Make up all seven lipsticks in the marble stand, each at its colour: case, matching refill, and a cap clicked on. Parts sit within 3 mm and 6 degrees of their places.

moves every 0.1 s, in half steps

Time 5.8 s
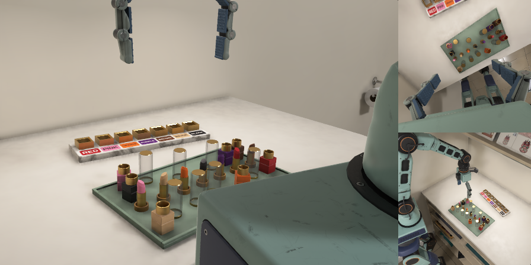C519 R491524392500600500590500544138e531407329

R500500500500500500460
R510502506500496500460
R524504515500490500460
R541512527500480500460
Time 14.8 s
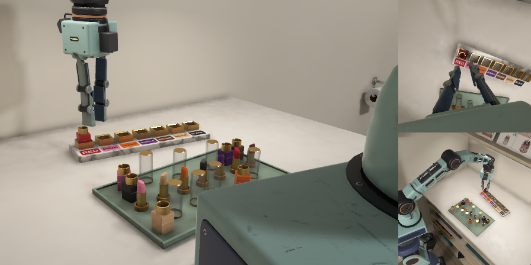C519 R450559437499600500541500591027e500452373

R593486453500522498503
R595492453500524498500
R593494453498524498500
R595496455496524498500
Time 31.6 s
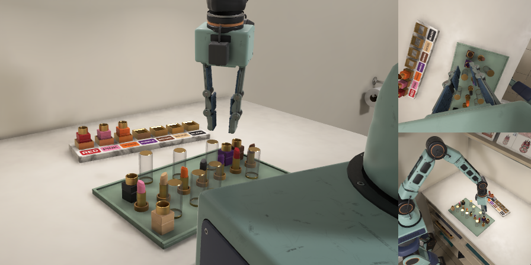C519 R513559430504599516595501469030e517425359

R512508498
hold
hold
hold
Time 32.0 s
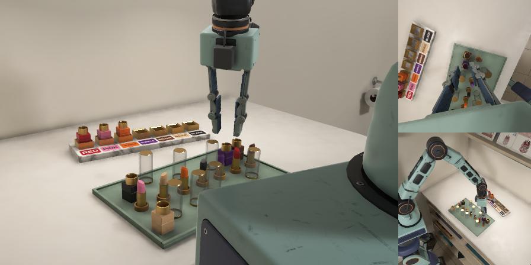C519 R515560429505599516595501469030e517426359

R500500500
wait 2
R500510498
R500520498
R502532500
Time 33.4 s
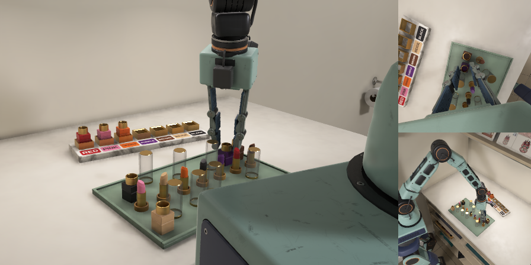C519 R515568429505598517595501469029e516430364

hold
hold
hold
hold
R492482504498502500500
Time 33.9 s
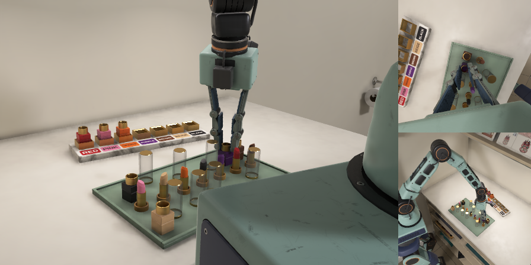C519 R515568429505598517595501469019e516430364

R478464513
R453462531500504500500
R427472546500508500500
R416484555500510498500
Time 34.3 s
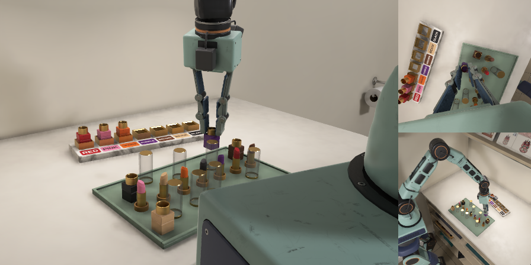C519 R505561435505599516594501465019e511431362

R414488555500508500500
R414490555502508500500
R414492557502508500500
R412496555502508500500
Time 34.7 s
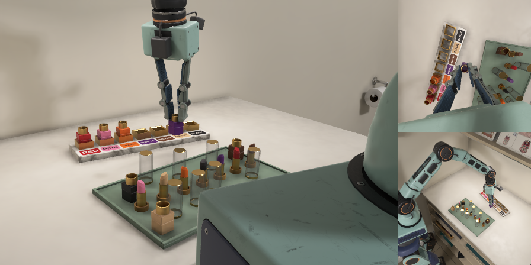C519 R486559447507599515591500459019e501441366

R416498555500508502500
R427502546500508502500
R445506536502506502500
R467508523
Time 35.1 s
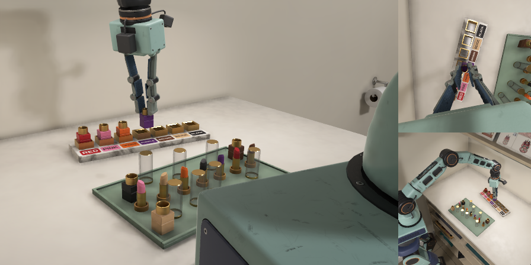C519 R470559457508599514589500454019e494455371

R484508512
R496506504
hold
hold
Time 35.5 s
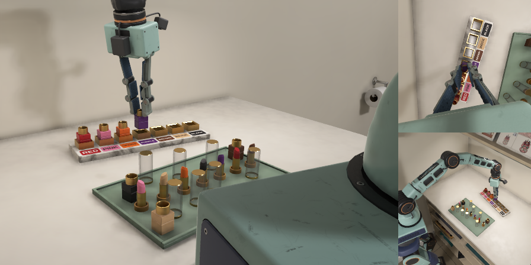C519 R468561458507599515589500454019e494458372

hold
hold
R500504502500502500500
R498508502500504500500
R500514500
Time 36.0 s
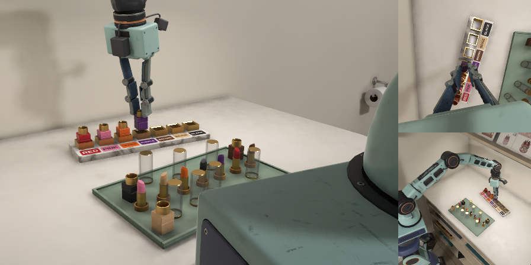C519 R468561458507599515588501453019e494459373

R500518500
R500518500
R500516500
R500512500
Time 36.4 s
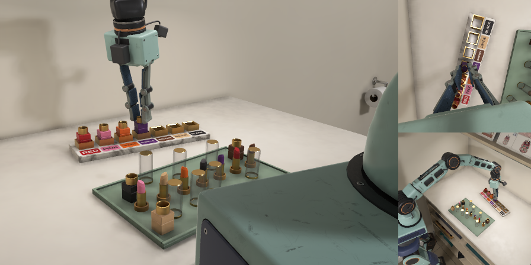C519 R468565458507599515588501452019e493460373

R500510500
hold
hold
R500502500500502500508
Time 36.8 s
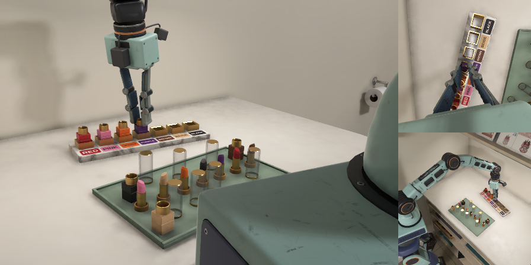C519 R468566458507599515588501452019e493461373

hold
hold
hold
R500494500
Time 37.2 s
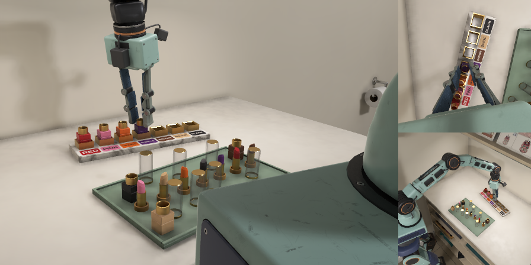C519 R468566458507599515588501452027e493461373

R506474498500498500500
R518456493500494500500
R547452481498488500500
R579460466496484500500
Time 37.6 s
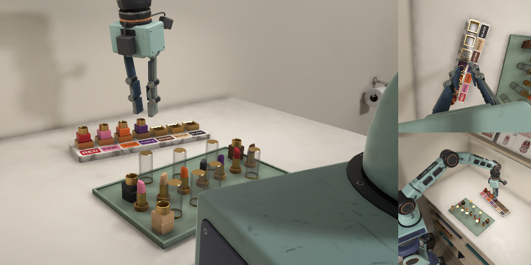C519 R473559456507599515590501456027e496453371

R597474457494482502500
R601486455494480502500
R601496457494480500500
R601500455494482500500
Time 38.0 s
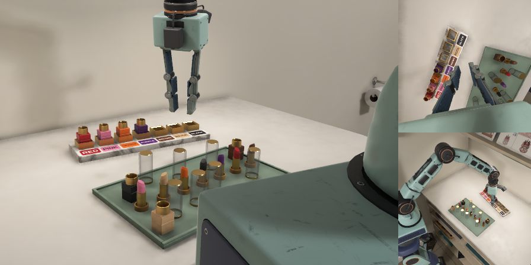C519 R495555447503599513595501470027e509437367

R603506455494482500500
R599510457494482500500
R583514464494484500500
R561516472496488500500
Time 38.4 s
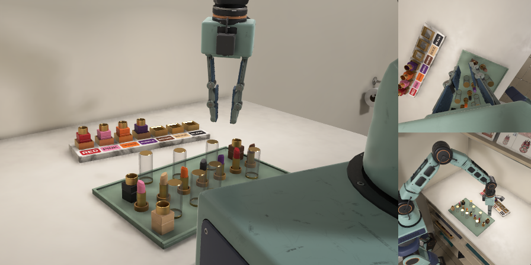C519 R516557438501600510599501483027e522429366

R538516485498494500500
R518512491498498500500
R506508496
hold
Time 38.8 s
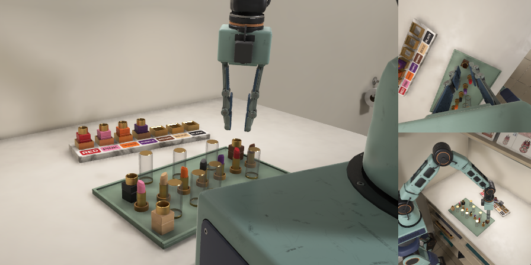C519 R521560436501600509599501486027e525429366

hold
hold
hold
R500508502
R500520502
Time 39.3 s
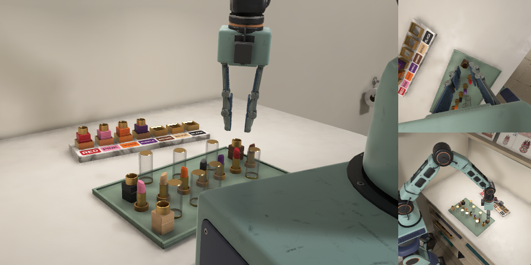C519 R521560436501600509599500486027e525430367

R500532500
R502536500
R500528500
R500516500
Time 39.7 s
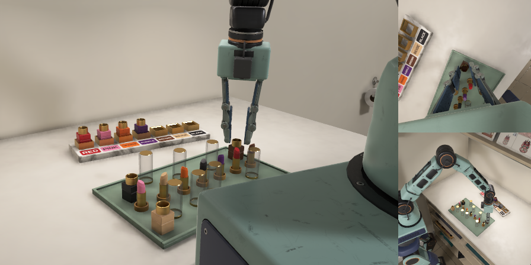C519 R521567436501600508599500486027e524433370

R500508500
hold
hold
R498500500500500500489
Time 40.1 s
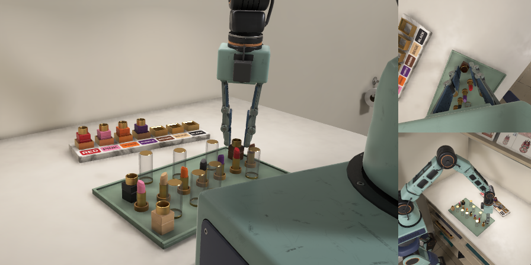C519 R521568436501600509599500486027e524434371

hold
hold
hold
hold
hold
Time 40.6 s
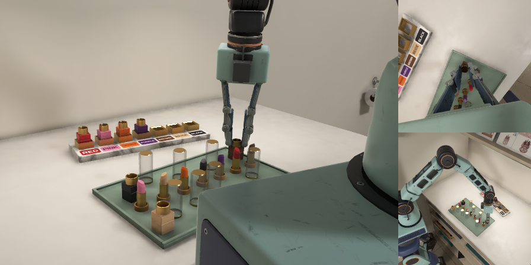C519 R521568436501600509599500486020e524434371

R486488508
R469478521500502500500
R447474536
R433476546500504500500
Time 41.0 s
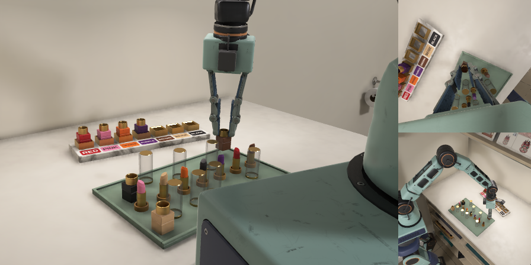C519 R513564442501600508599500484020e521435371

R425480550500506500500
R424482552502506500500
R424486552502504500500
R425488550502504500500
